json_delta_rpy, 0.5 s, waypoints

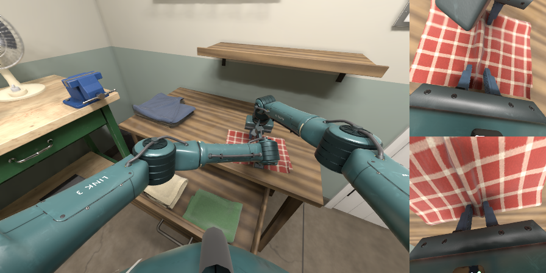R 689 -207 776, 25 -6 -97, 22 98 0, 26. L 549 -186 778, 61 -15 -78, -23 -97 1, 27. Base. Head 3 40. Camera 113 5 1251, 77 4 -64, 5 -100 0

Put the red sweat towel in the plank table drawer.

{"right": {"position": {"x": 0.1, "y": -0.8, "z": -5.9}, "rotation": {"roll": -0.1, "pitch": 0.3, "yaw": 0.0}, "grip": 0.19}, "left": {"position": {"x": 0.0, "y": 0.0, "z": -6.0}, "rotation": {"roll": 0.1, "pitch": 0.6, "yaw": 0.1}, "grip": 0.17}, "base": {"forward": 0.0, "left": -0.1, "turn_left": 0.0}}
